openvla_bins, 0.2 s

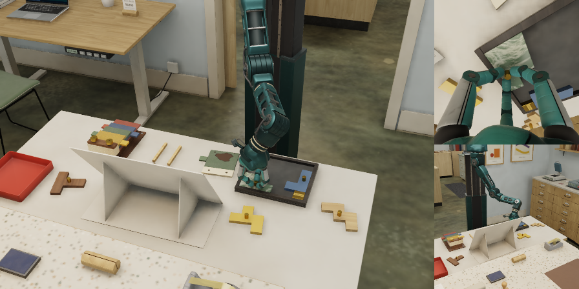R 127 124 1627, 8 74 67, 98 -19 10, 14, tips 0 -14 151, 14 8 153, -13 8 152. Base. Camera 1995, -4 -78 -62

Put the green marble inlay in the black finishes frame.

127 118 119 128 128 128 67 128 121 128 134 132 127 122 131 128 128 128 128
